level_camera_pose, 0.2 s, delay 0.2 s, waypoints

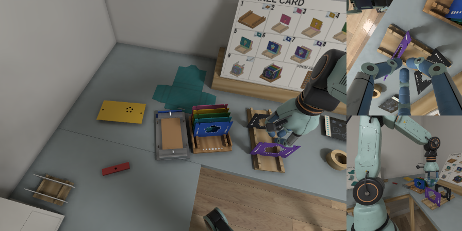R 309 499 263, 0 100 1, 9 -1 100, 9, tips 0 -13 147, 11 7 147, -11 7 146. Base. Camera 638, 0 83 56, 100 0 0
R577625316500600501509499600009t500500500i500500500m500500500 B500500500

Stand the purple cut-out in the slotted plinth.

R582626314500600501510499599008
